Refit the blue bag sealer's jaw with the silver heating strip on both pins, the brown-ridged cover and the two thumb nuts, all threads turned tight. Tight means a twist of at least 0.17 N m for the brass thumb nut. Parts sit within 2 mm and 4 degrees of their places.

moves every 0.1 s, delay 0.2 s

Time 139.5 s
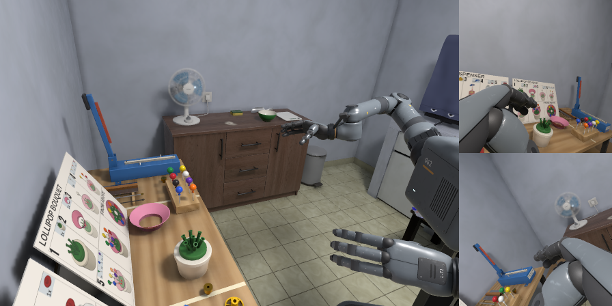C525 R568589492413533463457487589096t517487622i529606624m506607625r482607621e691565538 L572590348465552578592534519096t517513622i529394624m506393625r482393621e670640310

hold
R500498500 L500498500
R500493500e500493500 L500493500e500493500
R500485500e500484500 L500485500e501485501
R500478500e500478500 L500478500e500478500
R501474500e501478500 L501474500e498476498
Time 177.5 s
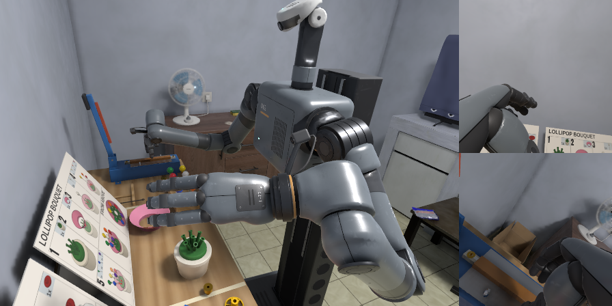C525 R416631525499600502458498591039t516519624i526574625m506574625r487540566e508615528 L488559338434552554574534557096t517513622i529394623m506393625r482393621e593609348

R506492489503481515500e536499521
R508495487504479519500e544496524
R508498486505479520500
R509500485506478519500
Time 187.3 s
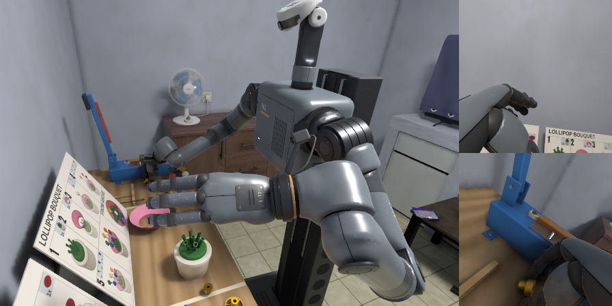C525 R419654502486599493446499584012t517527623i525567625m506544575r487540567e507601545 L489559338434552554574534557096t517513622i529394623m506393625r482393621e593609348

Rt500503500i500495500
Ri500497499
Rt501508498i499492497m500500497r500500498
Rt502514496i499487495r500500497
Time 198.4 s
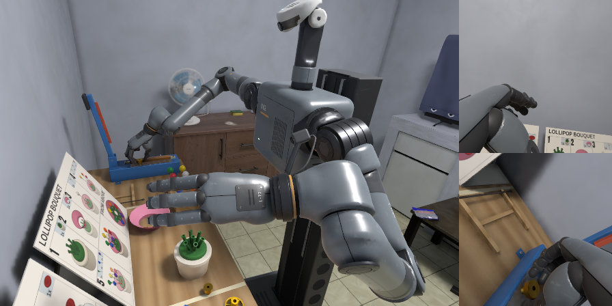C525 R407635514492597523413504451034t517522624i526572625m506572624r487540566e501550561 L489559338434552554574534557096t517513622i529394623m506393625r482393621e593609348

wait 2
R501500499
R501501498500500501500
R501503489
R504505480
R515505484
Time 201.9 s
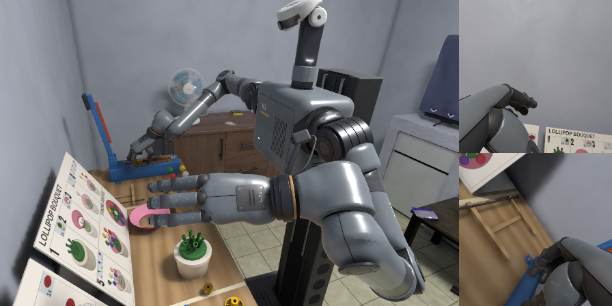C525 R414636510490597523413502450034t518522624i526572625m506573625r487540566e503550562 L489559338434552555574534557096t517513622i529394623m506393625r482393621e593609349

R485494532 L497500502
R487493535m500490498
R488493532501502500500m500489498 L500498503
R479497509i499488499m500496499 L501499503
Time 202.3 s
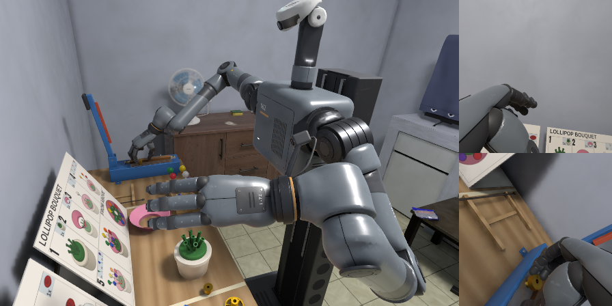C525 R409633521490597522414503449039t517522624i527582625m506572624r487540566e503543561 L488559337434552554574534558096t517513622i529394623m506393625r482393621e594609348

R472503477i499490499m500501500
R483509456i500498500 L499501499
R504511454i500501500 L499501497
R526506474 L502500497
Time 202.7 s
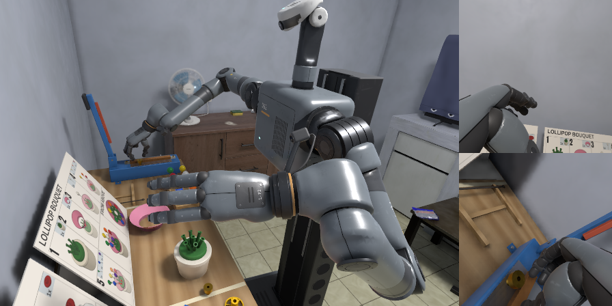C525 R402635513491597523413504451038t511516624i526570625m506572624r487540566e499556560 L488559339434552555575534557096t517513622i529394623m506393625r482393621e593609348

R537503493499499501500t509511500 L504500498
R525499512
R510497520t501502499
R496495524t499500500
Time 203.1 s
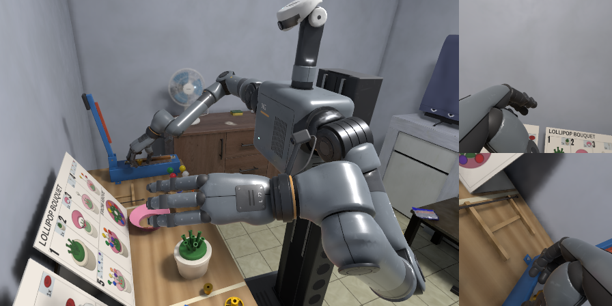C525 R413636510490597523413503450034t517522624i526572624m506572624r487540566e503552562 L489559338434552555574534557096t517513622i529394623m506393625r482393621e593609349

R490495528t499499500 L498500502
R489495530m500491499 L499499503
R489496527m500491499 L500498503
R479499506500502500500i499489499m500496499 L500498503
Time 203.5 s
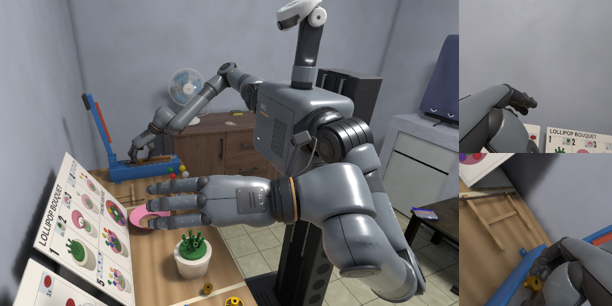C525 R409634519490597522414503449039t517522623i527582625m506572625r487540566e504544561 L489559337434552554574534558096t517513622i529394623m506393625r482393621e594609349

R473503479i499488499m500501500
R486507461i500497500m500502500
R506508460i500501500 L500501497
R526506477
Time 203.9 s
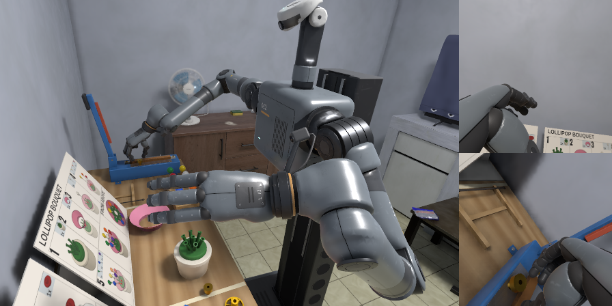C525 R402635514491597522413503451035t514519623i526570624m506572624r487540566e500557560 L488559339434552555575534557096t517513622i529394623m506393625r482393621e593608348

R534504494t508510500 L503500498
R524500511500499500500t503505500e512469506
R509497520t501501500
R496495524
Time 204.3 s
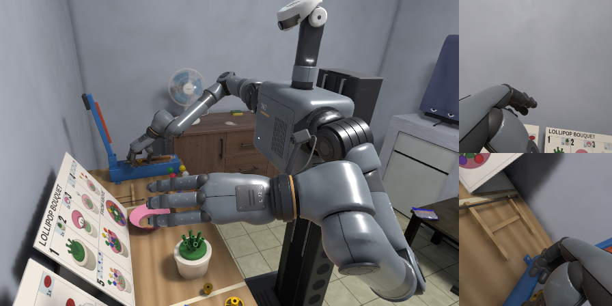C525 R413636511490597522414502450034t518522624i526572624m506574625r487540566e503552562 L489559338434552555574534557096t517513622i529394623m506393625r482393621e593608349

R491496526 L498501501
R493497520501502500500t499500500m500490498
R498500513m500490498 L500498503
R500501510i499493500 L500498503
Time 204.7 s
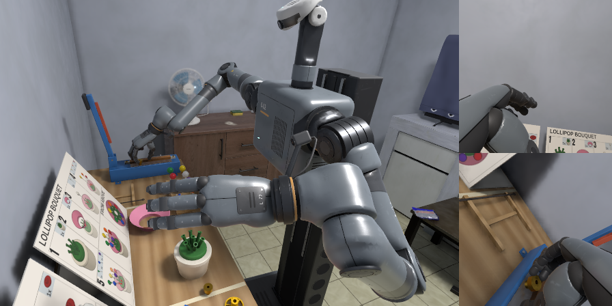C525 R411634516490597522414502449039t517522624i526579625m506575625r487540566e504545562 L489559337434552554574534558096t517513622i529394623m506393625r482393621e594608349

Ri499490499m500493499
Ri499488499
R500502509i499486498m500493499
R497500517i499484498
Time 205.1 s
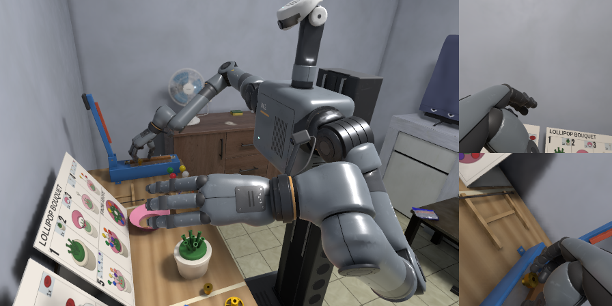C525 R411634517489597522414502449039t517522624i527580625m506573625r487540566e504545562 L488559338434552554574534558096t517513622i529394623m506393625r482393621e594608349

R492498522i498483497
R481502504i498483497m500502500 L501499502
R472507477i499487498m500504501 L501500501
R484508460i500503501m500504501
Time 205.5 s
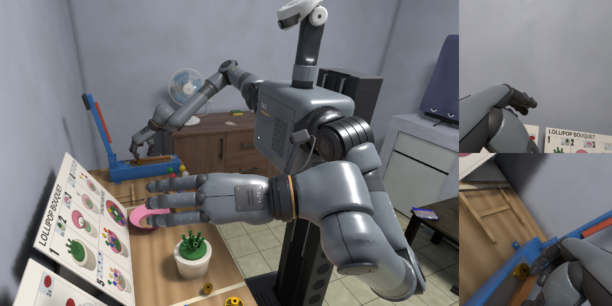C525 R405634521490597522413502451028t517522624i525564623m506569624r487540566e504547562 L488559339434552555575534557096t517513622i529394623m506393625r482393621e593608349

R506508460i501508502 L501501497
R526505476i501508502m500501500
R536504492t510509501i500505501
R524500512t505506500
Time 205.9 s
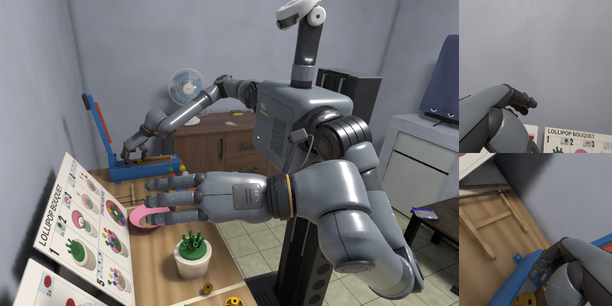C525 R409636508490597523413503451035t515519624i526571625m506572625r487540566e501558561 L489559338434552555575534557096t517513622i529394623m506393625r482393621e593608349

R509498521t501502500
R497495525 L498500501
R490495528t499499500 L497500502
R489495531m500491498
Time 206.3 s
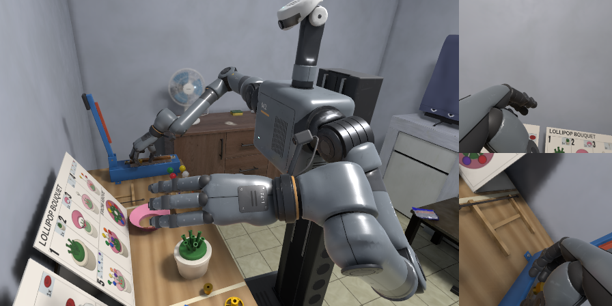C525 R412635513490597522414502449037t517522624i526572625m506580626r487540566e504548562 L489559337434552554574534558096t517513622i529394623m506393625r482393621e594608349

R488496528m500491498 L499498504
R479501508i499491499m500497499
R472506480i499493499m500501500
R484507461i500498500 L499501499
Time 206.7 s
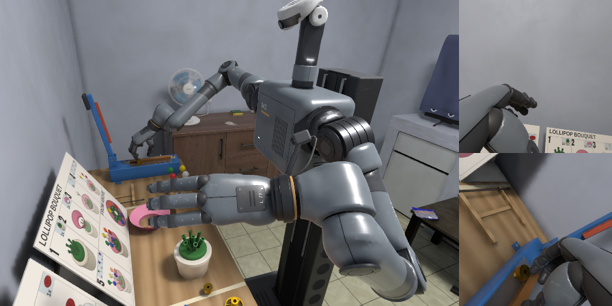C525 R407633522490597522413502451034t517521624i526573625m506570624r487540566e504547562 L489559339434552555574534557096t517513622i529394623m506393625r482393621e593608349

R505508461500499499500i500501500
R517505481495491497500 L503500497
R517501503490484494500t508510500 L504500498
R507498515490483493500t505508499
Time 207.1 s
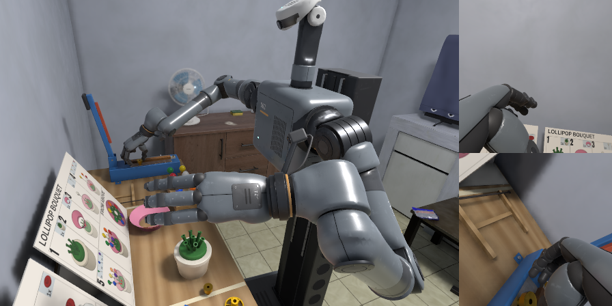C525 R406637509492598519416504446039t514516624i526572625m506572624r487540566e500558561 L488559338434552555575534557096t517513622i529394623m506393625r482393621e593608349

R499498514490484494500t501502499e497490498
R496499510490485494500t499500500e498512499 L498500501
R499499506492488495500 L498499501
hold
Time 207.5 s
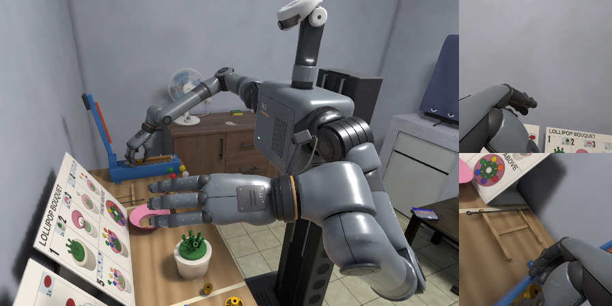C525 R407636514498600504432501427033t517523623i526572625m506572624r487540566e500553560 L489559338434552554574534558096t517513622i529394623m506393625r482393621e594609348

L501500500
hold
Rt500501500
Rt500505500i500495500m500496500
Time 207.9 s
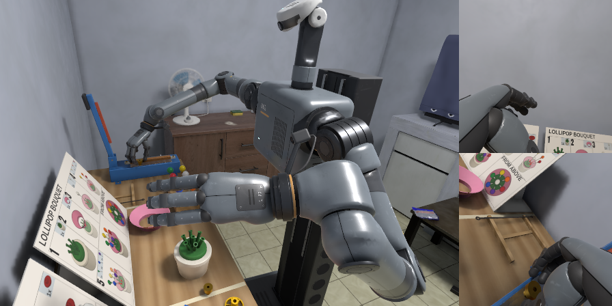C525 R407636514500600500436500424034t517522624i526572625m506572624r487540566e500555560 L489559338434552554574534557096t517513622i529394623m506393625r482393621e593609348

hold
Rt500505500i500495500m500496500
Rt500504500i500495500m500496500
Rt500504500i500495500m500496500
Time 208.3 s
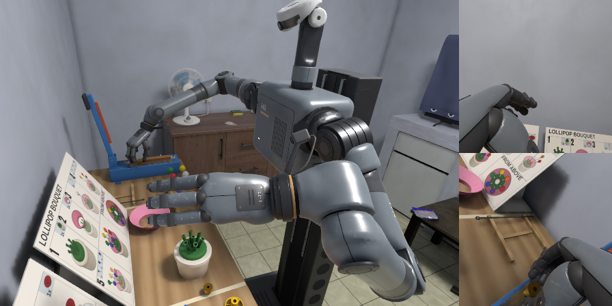C525 R407636514500600500435500424025t517527624i525567625m506568624r487540566e500555560 L489559338434552554574534557096t517513622i529394623m506393625r482393621e593609348

Rt500504500i500495500m500496500
Rt500499500i500499500m500496500
Rm500495500
Rt501509498i500495499m500498499
R500500500t502520494i499490497m500493497r500500497
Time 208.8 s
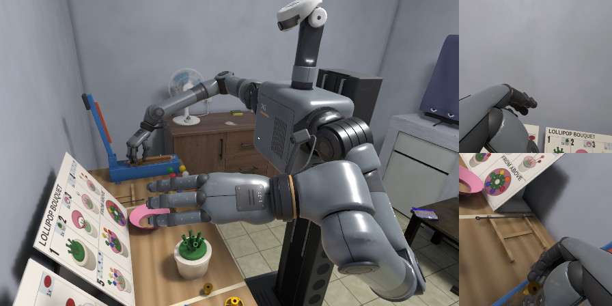C525 R407636514500600500435500424019t517528624i525563625m506563625r487540566e500555560 L489559338434552555574534557096t517513622i529394623m506393625r482393621e593609348

hold
Rt502521493i499490496m500492496r500500497
R499500500500505500500t503521493i499489496m500491496r500500497
R499500500500514500500r500500497
R499499500500519500500t503523492i499489496m500491496r500500497
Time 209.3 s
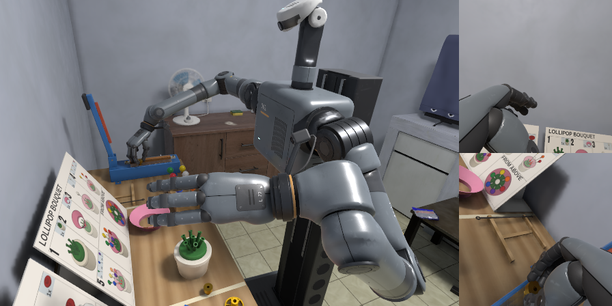C525 R407636514500600500433500425015t516530623i525562624m506563624r487540563e500554560 L489559338434552554574534557096t517513622i529394623m506393625r482393621e593609348

R499500500500521500500t503524491i499488496m500490496r500500497
R499500500500521500500t504525491
R499499500499520500500t504526490i499487495m500489495r500501498
R499499500499515500500t505528489i499486495r500501498
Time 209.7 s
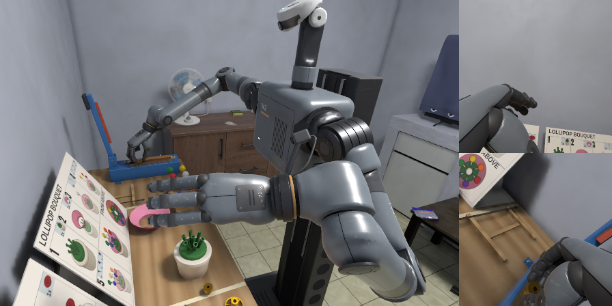C525 R407636514500600501415501448015t516531623i525562624m506563624r487540559e501550561 L489559338434552555574534557096t517513622i529394623m506393625r482393621e593609348

hold
R499499500500502501500t505529488m500487494r500501499
Ri499485495
hold
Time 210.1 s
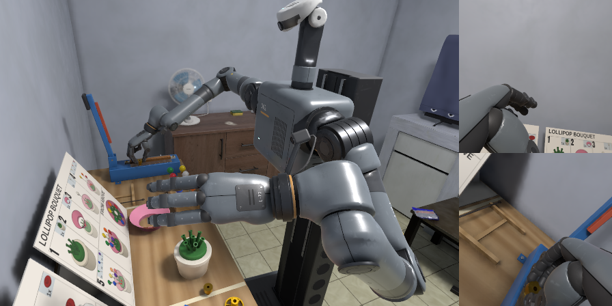C525 R407636514500600500409500459015t516531623i525562624m506563624r487541557e502550561 L489559338434552555574534557096t517513622i529394623m506393625r482393621e593609348

hold
R498499500500505499500
R497500500500512499500
R497500500500516500500
R498499500501517500500
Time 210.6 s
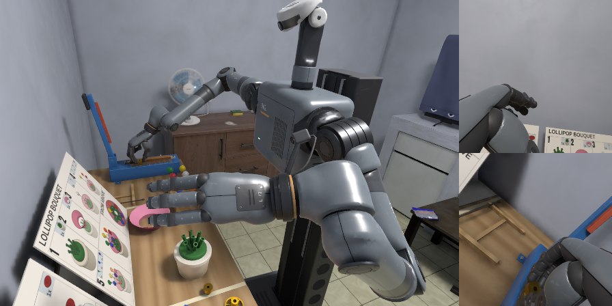C525 R407636514501600500406501467015t515530623i525561624m506562624r487542557e502552562 L489559338434552555574534557096t517513622i529394623m506393625r482393621e593609348

R498499501501513500500
Rt507530488r500501500
R498499501
hold
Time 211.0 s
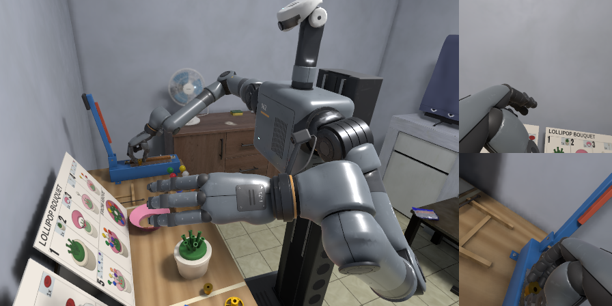C525 R407636514501600500401501483015t514530623i525561624m506562624r487542557e503555562 L489559338434552554574534557096t517513622i529394623m506393625r482393621e593609348

R500500500500500500500
hold
hold
hold
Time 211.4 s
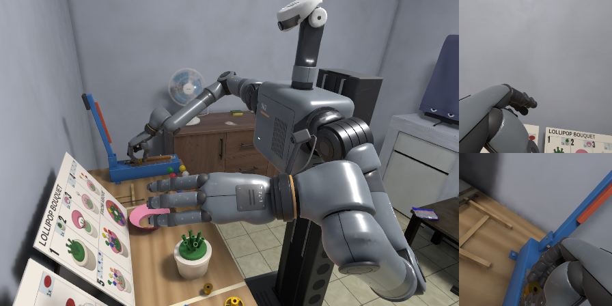C525 R407636514501600500402501483015t515530623i525561624m506562624r486543557e503555562 L489559338434552554574534557096t517513622i529394623m506393625r482393621e593609348

hold
R499500500500500500500t504518494i499492497m500493497
R498500500500499500500t500502500i500499500m500499500
R498500500500496499500t500499500i500501500m500501500
R499500500500491499500t500499500i500502500m500502500
R500500501500483500500t500499500i500502500m500503500
R501500501500475500500t500499499i500503500m500503500
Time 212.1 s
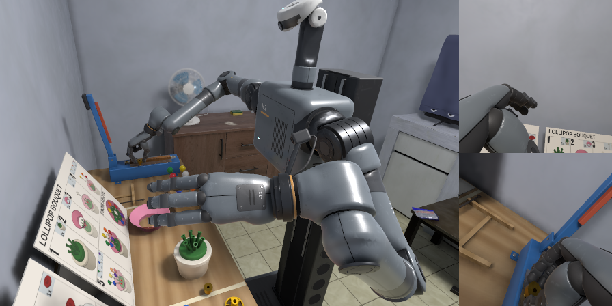C525 R407636514501600500403501476019t515527624i525562624m506563624r486543557e502554562 L489559338434552554574534557096t517513622i529394623m506393625r482393621e593609348

R500500502500472500500t501493499i501508500m500508500r500499503
R500500502500472500500i501508500m500506500r500498506
R500500501500472500500t502496500r500498507
R500499499499475500500r500499506
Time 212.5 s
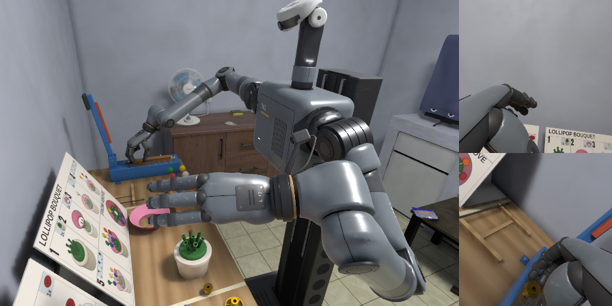C525 R407636515501600501422501437033t516521623i526571624m506571624r487541561e500550560 L489559338434552554574534557096t517513622i529394623m506393625r482393621e593609348

R501499499499485500500
Rm500501501r500500502
R501500500500499500500
Rt500500501r500500501
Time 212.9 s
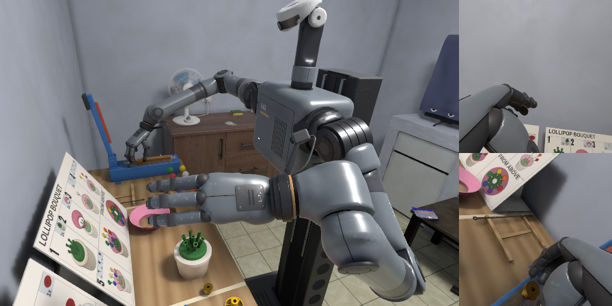C525 R407636514500600500435500424034t517521623i526572625m506572625r487541566e499553560 L489559338434552554574534557096t517513622i529394623m506393625r482393621e593609348

hold
Rt500503500i500497500m500495499
Rt500506500i500496500m500494500
Ri500495500
Rt500505500i500495500m500495500
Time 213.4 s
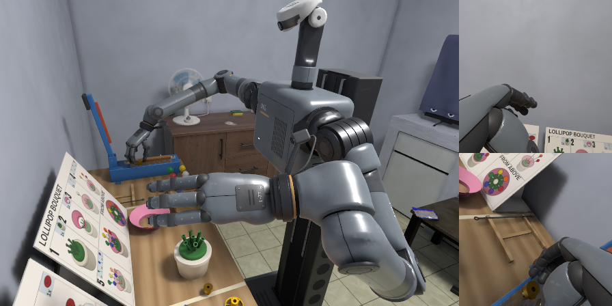C525 R407636514500600500435500424031t517523624i526570625m506570625r487541566e499553560 L489559338434552554574534557096t517513622i529394623m506393625r482393621e593609348

Rt500504500i500495500m500494500
Rt500499500i500495500m500494500
Ri500495500m500495500
Rt500503499i500499500m500499499
